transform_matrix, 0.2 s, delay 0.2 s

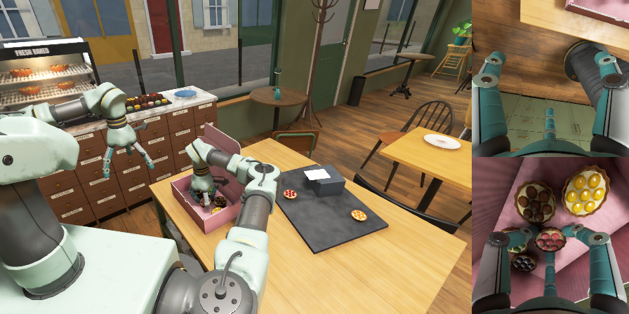R 569 -20 18, 3 -2 -100, -82 57 -3, 45, tips 0 -31 146, 26 14 146, -27 15 146. L 514 230 209, 0 0 -100, 0 -100 0, 142, tips 0 82 147, 71 -41 147, -71 -41 147. Base. Camera -113 -267 687, 83 15 -54, 17 -98 0
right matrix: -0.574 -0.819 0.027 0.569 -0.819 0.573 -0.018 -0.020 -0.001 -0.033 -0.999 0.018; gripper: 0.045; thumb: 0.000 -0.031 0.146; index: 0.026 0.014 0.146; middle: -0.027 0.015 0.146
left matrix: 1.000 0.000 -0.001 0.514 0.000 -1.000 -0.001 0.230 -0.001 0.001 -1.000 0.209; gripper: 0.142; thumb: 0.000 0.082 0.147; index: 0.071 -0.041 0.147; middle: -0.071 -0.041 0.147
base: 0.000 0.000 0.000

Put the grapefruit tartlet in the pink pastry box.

right matrix: -0.574 -0.818 0.028 0.569 -0.819 0.574 -0.018 -0.022 -0.001 -0.033 -0.999 0.019; gripper: 0.030; thumb: 0.000 -0.026 0.145; index: 0.022 0.012 0.145; middle: -0.022 0.012 0.145
